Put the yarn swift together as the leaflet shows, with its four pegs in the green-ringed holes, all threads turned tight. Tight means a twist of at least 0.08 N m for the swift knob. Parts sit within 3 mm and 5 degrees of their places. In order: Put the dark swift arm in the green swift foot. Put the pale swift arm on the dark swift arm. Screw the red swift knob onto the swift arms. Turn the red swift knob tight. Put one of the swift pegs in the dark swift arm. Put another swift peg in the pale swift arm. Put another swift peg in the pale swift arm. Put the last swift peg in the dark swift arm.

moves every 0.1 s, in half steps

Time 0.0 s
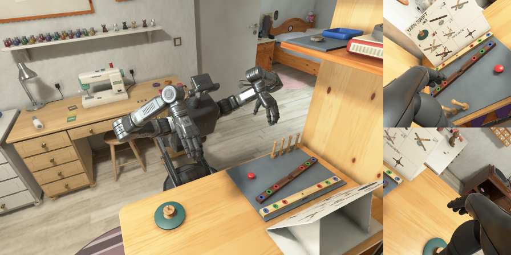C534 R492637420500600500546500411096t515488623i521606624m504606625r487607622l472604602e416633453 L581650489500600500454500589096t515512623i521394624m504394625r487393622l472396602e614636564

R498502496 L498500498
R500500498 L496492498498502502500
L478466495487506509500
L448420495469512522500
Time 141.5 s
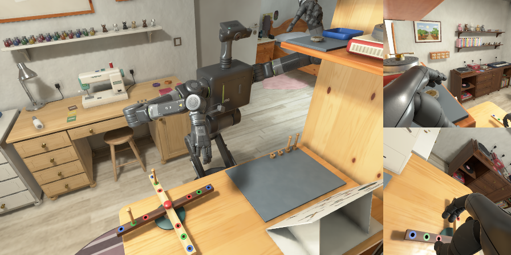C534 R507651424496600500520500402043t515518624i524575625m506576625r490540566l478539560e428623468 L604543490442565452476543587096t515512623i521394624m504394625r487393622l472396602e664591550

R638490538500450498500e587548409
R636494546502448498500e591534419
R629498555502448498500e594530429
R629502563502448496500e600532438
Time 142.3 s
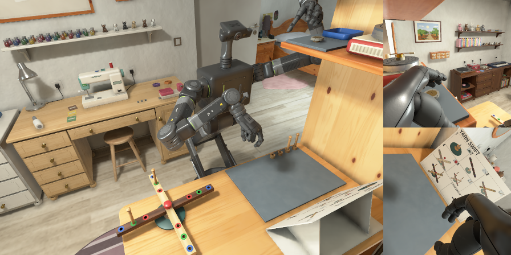C534 R559653448499600499579501438043t515518624i524575625m506576625r490540566l479539560e469637441 L605543490442565452476543587096t515512623i521394624m504394625r487393622l472396602e664591550

R614524581502466498500
R612528580500480498500
R609532582
R609534582e634514508
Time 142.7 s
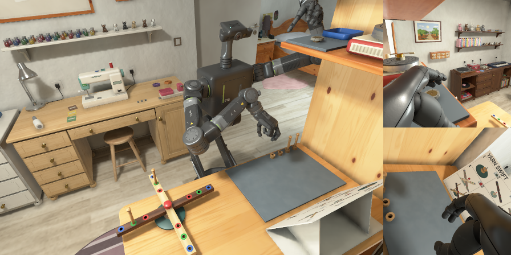C534 R582660464499600500586501448043t515518624i524575625m506576625r490540566l479539560e495642439 L605543490442565452476543587096t515512623i521394624m504394625r487393622l472396602e664590550

R607538582500500498500
R608542580e623510529
R608546578e616494535
R604548572e606494540
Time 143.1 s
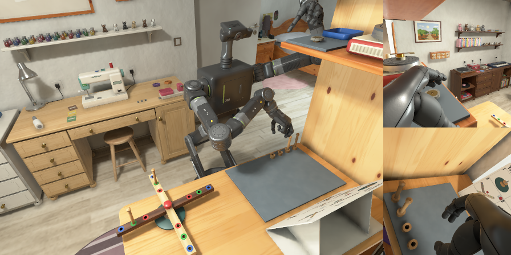C534 R604669480499600500586501449043t515518624i524575625m506576625r490540566l479539560e521643444 L605543490442565452476543587096t515512623i521394624m504394625r487393622l472396602e664591550

R600548566e597506550
R591548559e583506549
R572538544e564482536
R545524525e539470516
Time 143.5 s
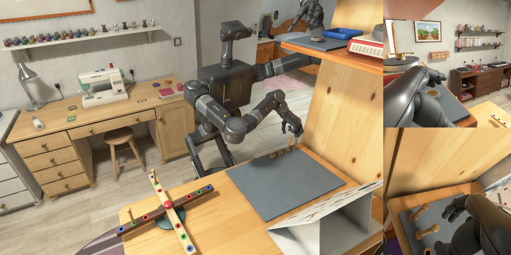C534 R622678491499600500586501449043t515518624i524575625m506576625r490540566l479539560e539642453 L605543490442565452476543587096t515512623i521394624m504394625r487393622l472396602e664590550

R520510509e516480505
hold
hold
hold
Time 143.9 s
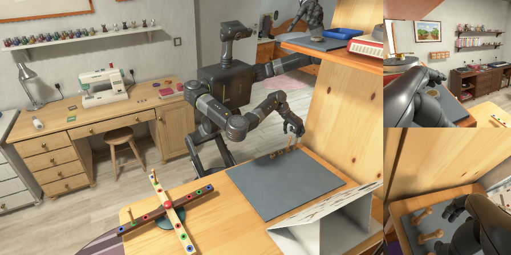C534 R623678491500600500586500449043t515518624i524575625m506576625r490540566l479539560e541639453 L605543490442565452476543587096t515512623i521394624m504394625r487393622l472396602e664590550

hold
hold
R496496500
R492496502
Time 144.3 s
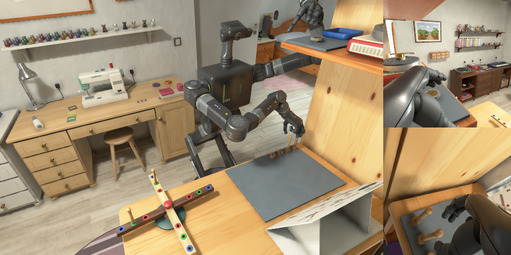C534 R623678491500600500586500448043t515518624i524575625m506576625r490540566l479539560e541639453 L605543490442565452476543587096t515512623i521394624m504394625r487393622l472396602e664590550

hold
hold
hold
R498516502t500502500i500498500m500498500
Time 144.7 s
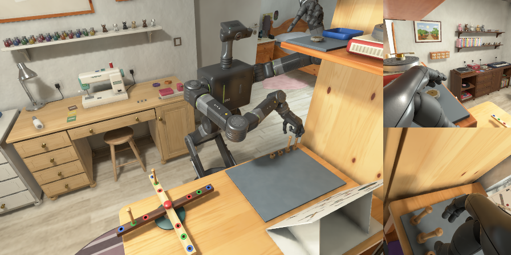C534 R622678491500600500586500448043t515518624i524575625m506576625r490540566l479539560e540640453 L605543490442565452476543587096t515512623i521394624m504394625r487393622l472396602e664590550

R498534504t500505500i500495500m500495500
R498544504i500495500
R498540502t500504500i500495500m500495500
R498524500t500504500i500495500m500495500
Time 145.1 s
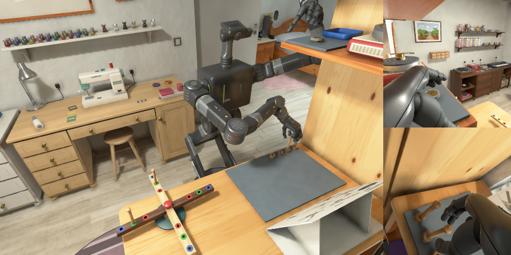C534 R623687492499600500586500448032t515523624i524569625m506570625r490540566l479539560e540644454 L605543490442565452476543587096t515512623i521394624m504394625r487393622l472396602e664590550

Rt500504500i500495500m500495500
R498498500500500498500t500504500i500495500m500495500
Rt500504500i500495500m500495500
Rt499504500i500495500m500495500
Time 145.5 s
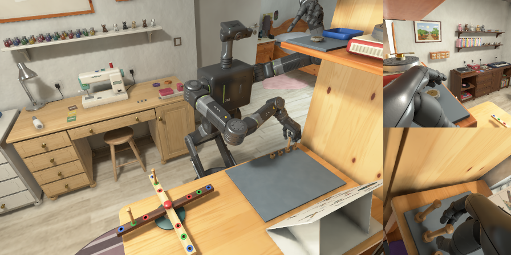C534 R623687492500600500586500448020t515528624i524563626m506563625r490540566l479539560e539645454 L605543490442565452476543587096t515512623i521394624m504394625r487393622l472396602e664590550

Rt499504500i500494500m500495500
Rt500504500i500494500m500495500
Rt500505500i500494500m500495500
Rt500505500i500494500m500495500
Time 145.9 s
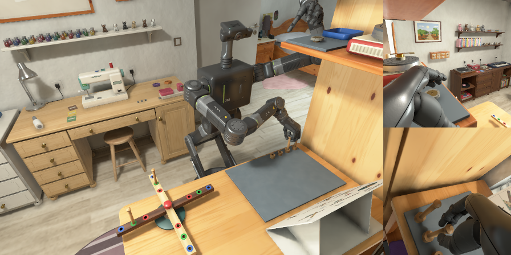C534 R623687492500600500586500448008t515533624i524555626m506557625r490540566l479539560e539645454 L605543490442565452476543587096t515512623i521394624m504394625r487393622l472396602e664590550

Rt500505500i500494500m500495500
Rt500501499i499498499m500499499
Rt500505498i499498498m500498498r500500499l500500499
Rt501510497i499497498m500496497r500500497l501500497
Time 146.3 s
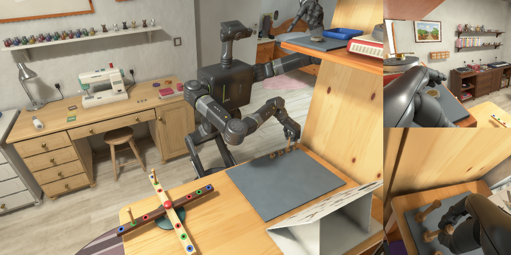C534 R623687492500600500586500448005t515535624i524552625m506556625r490540565l478539559e539645454 L605543490442565452476543587096t515512623i521394624m504394625r487393622l472396602e664590550

Rt501508498i499498499m500496498
Rr500500497l501501497
Rt500506498r500500497
R498494502r500500497l500500498
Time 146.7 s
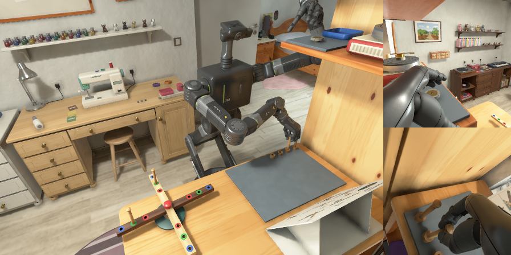C534 R623687492500600500586500448004t515535624i523552625m507556625r490540562l479540556e539645454 L605543490442565452476543587096t515512623i521394624m504394625r487393622l472396602e664590550

R498488500r500500497l500500498
R498476500
R496464500i500498499r500501498l500501498e504476494
R490452497e503458488
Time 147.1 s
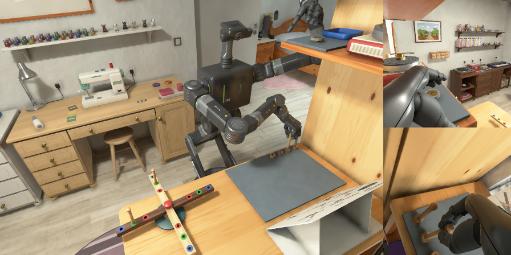C534 R622682492500600500586500448004t515535624i523552625m507556625r490541558l479540553e540643454 L605543490442565452476543587096t515512623i521394624m504394625r487393622l472396602e664590550

R484444493e499440482
R479446489r499501499l500501499e491448481
R475456487e485466483
R480474491
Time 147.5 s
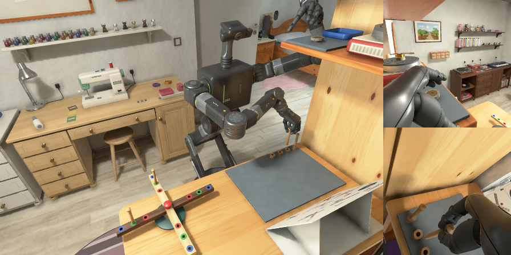C534 R619673489500600500586500448004t515535624i524552625m507556625r490542557l478542552e538633450 L605543490442565452476543587096t515512623i521394624m504394625r487393622l472396602e664590550

R490488497t499506498r500501499l500500499
hold
hold
hold
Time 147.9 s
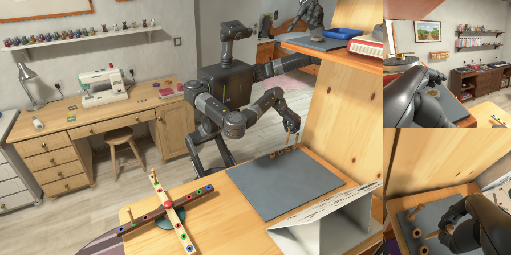C534 R618672489500600500586500448004t515535624i524552625m507556625r490542557l478542551e537632449 L605543490442565452476543587096t515512623i521394624m504394625r487393622l472396602e664590550

R475496479500506500500
R448494455500512500500
R422492429500518500500
R405492416500522500500i500499500m499495498e402496454
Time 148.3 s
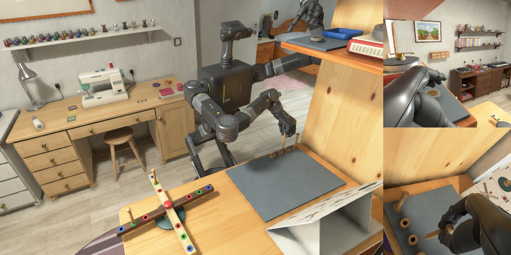C534 R607671479500600500581500441004t515535624i524552625m507556625r490542557l478541551e529633445 L605543490442565452476543587096t515512623i521394624m504394625r487393622l472396602e664590550

R395492408500524500500e388494458
R391492406500524502500t500508498m499494498r500501499e382494465
R393492406500524502500t500509497i499498499m500494497e375494473
R393492406500524502500t500510497i499497499
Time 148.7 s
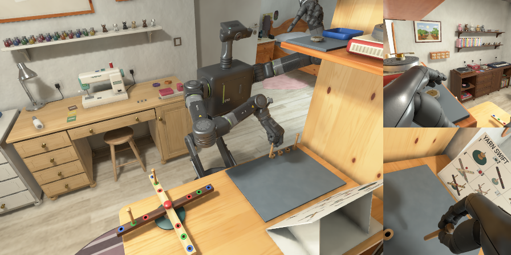C534 R586670460500600500569500428003t515536624i524552625m506556625r490543556l478542551e504632437 L605543490442565452476543587096t515512623i521394624m504394625r487393622l472396602e664591550

R393492406498524502500m500493496
R393494406498524502500t500506499i500499500m499494498
R393494404500524500500e373488515
R393496406500526500500e378486523
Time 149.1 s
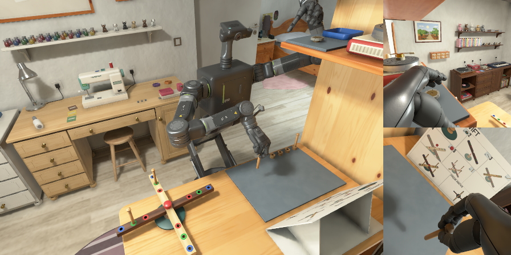C534 R565669441500600500556500417003t515536624i524552625m506556626r490543556l478542551e478631438 L605543490442565452476543587096t515512623i521394624m504394625r487393622l472396602e664591550

R393496406498526502500t499506498e384484529
R395496406498524502500
R395496404500524502500t499507497i499498499
R395498406500524500500t499508497m500494496
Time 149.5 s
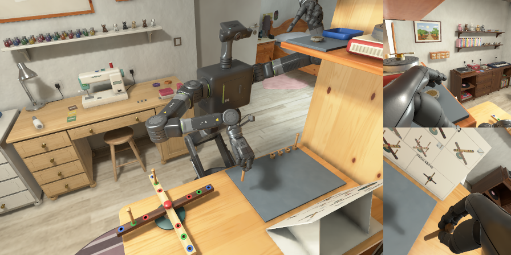C534 R543669421499600500541500409003t515536624i524552625m505556626r490543556l478542551e456628445 L605543490442565452476543587096t515512623i521394624m504394625r487393622l472396602e664591550

R395498406498524500500t499509497m500493496
R393498406498526500500i500498499
R395500406498526502500
R397498406498524502500e458488532
